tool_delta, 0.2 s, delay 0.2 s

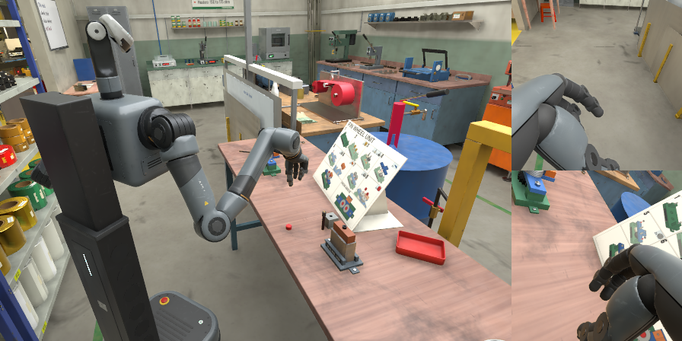R 130 532 996, 0 100 0, 53 0 85, 40, tips 16 18 124, 26 75 124, 6 75 125, -13 40 66. L -712 548 1493, 58 78 23, 47 -9 -88, 36, tips 17 -10 123, 27 -82 125, 6 -44 75, -13 -40 66. Base. Camera 1485, -1 44 90, 100 3 0

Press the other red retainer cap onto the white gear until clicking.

R459415528501500495501t500500500i500500500m500500500r500500499 L500500500500500500499t500500500i501499500m500500500r500500500
